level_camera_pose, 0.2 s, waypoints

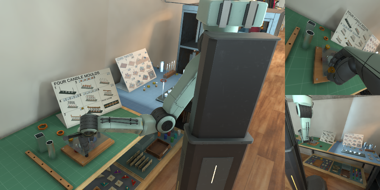R -265 745 804, 1 100 0, -36 0 93, 21, tips 20 36 148, 31 76 150, 7 77 150, -13 51 68. Base. Camera 821, 1 47 88, 100 -3 0
R434686451501600500464500593021t500500500i500500500m500500500r500500500 B500500500

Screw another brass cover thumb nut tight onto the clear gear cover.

R434686451500600500435500576027t500497500i500503500m500504500
